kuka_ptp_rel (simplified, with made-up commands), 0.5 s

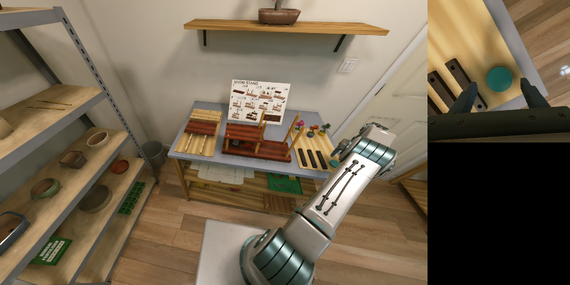R joints 42 65 -1 47 3 62 -17, 602 -482 70, 11 -5 -99, -44 -90 0, 74. Torso joints 529. Base. Camera 3 162 721, 68 10 -73, 15 -99 0

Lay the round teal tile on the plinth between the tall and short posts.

PTP_REL {A1 1.15, A2 3.65, A3 2.29, A4 -1.25, A5 -1.12, A6 -1.87, A7 -9.25}
